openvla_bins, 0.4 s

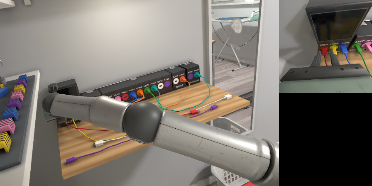R -334 97 916, -22 27 94, 91 -28 29, 29. Base. Camera 482, -15 -90 -40

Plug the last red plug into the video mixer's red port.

180 116 113 125 167 143 67 128 128 128
